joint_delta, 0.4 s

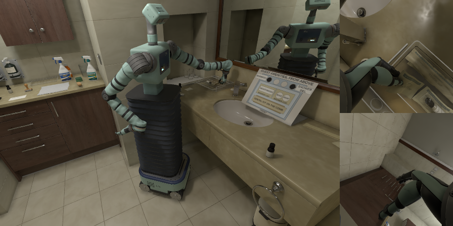R joints -53 12 -14 102 72 -153 161, -211 -230 294, -71 62 -34, -60 -78 -18, 81, tips 13 -10 103, 18 89 104, 3 90 105. L joints 45 33 35 34 23 -111 -40, 419 591 412, -58 52 -63, -47 42 78, 0, tips 11 -34 106, 19 -44 106, 4 -44 106. Torso joints 345. Base. Camera 500 -1105 1028, -30 81 -50, 95 31 -6

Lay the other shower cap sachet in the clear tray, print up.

R500500500500500501500500t500500500i500500500m500500500 L480493536548537483480500t502501499i500498500m500496499 B500500500
